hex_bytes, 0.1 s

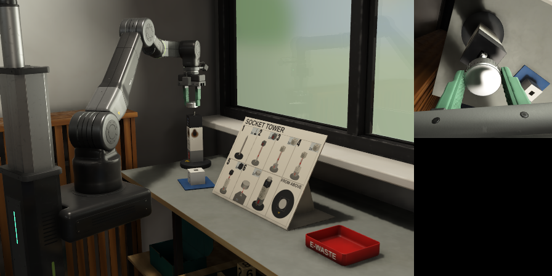R -70 298 2117, 0 100 -1, 82 0 -57, 47. Base. Camera 575, -1 21 98, 100 2 0

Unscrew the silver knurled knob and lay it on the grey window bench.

75B7FC8038007FD8E3A90800800800
